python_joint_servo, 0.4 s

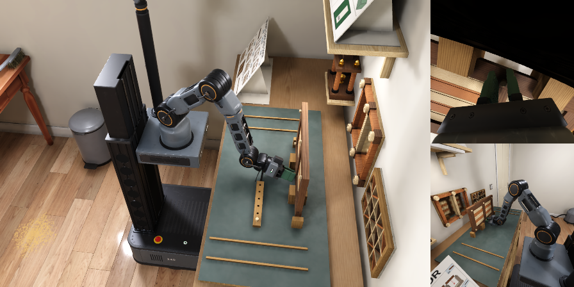R joints 24 39 121 -16 -52 154, 579 -184 64, 94 -17 -31, -1 87 -50, 19. Torso joints 502. Base. Camera 459 -1241 1322, -12 69 -72, 99 14 -3
arm.servo_j([0.417, 0.683, 2.105, -0.287, -0.912, 2.691])
arm.gripper.move(0.019)
torso.move(0.502)
base.move(0.000, 0.000, 0.000)

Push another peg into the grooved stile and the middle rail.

arm.servo_j([0.421, 0.677, 2.118, -0.288, -0.920, 2.685])
